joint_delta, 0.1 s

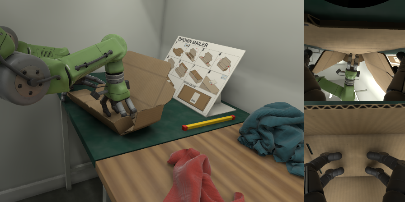R joints -20 -5 33 73 141 113 71, 491 -57 4, 14 1 -99, -3 100 1, 48, tips 19 -32 131, 18 32 131, -18 31 131, -18 -31 131. L joints 26 12 16 50 106 -133 -153, 482 167 25, 3 -89 -45, 100 3 0, 126, tips 18 94 133, 18 -94 134, -18 -94 133, -18 95 133. Torso joints 745. Base. Camera 77 -632 371, 65 66 -38, 73 -67 9

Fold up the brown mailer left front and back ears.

R498501486495506477516518t499497503i500515506m500500500r500500500 L498511490485507501490500t500500500i500500500m500500500r500499501 T499 B500500500
